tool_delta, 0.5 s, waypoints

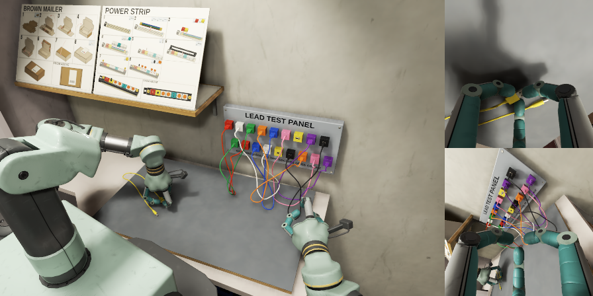R 187 615 595, 5 12 99, 0 99 -12, 19, tips 0 -18 132, 16 8 133, -15 9 132. L -259 772 802, 0 100 0, 63 0 -78, 15, tips 0 15 131, 14 -7 132, -15 -7 132. Base. Camera 799, -3 56 83, 100 6 0

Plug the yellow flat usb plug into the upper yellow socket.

R500500500500500500501t500500500i500500500m501500500 L504590460503498442485t500497498i491504495m509503495 B500500500
